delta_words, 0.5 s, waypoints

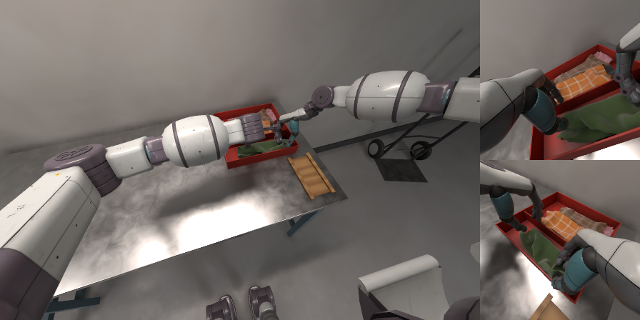R 202 598 535, -14 89 -44, -61 27 74, 31, tips 21 29 153, 30 80 154, 6 80 154. L 21 586 531, 4 99 11, 34 10 -94, 39, tips 21 -28 153, 30 -88 155, 6 -88 155. Base. Head -14 54. Camera 673, 0 81 58, 100 0 0

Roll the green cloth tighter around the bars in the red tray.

R right 14 up 57 away 8 tipaway 4 ccw 7 tipleft 6 close 1t500504500i500503500m500503500 L right 0 open 1t500500500i500500500m500500500 B500500500 E501500
